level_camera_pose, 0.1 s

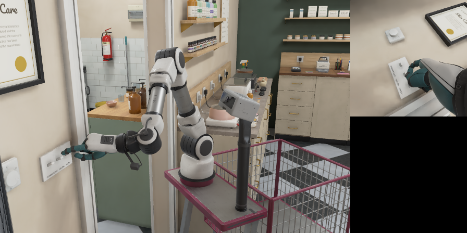R -314 442 1019, -70 61 37, -71 -60 -37, 0, tips 33 78 94, 28 113 120, 6 40 64, -10 38 59. Camera 1596, 0 28 96, 100 1 0
R421610505430561537429440463000t500500500i500500500m500500500r500500500

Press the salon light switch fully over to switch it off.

R419609509430561537429440463000i500498501
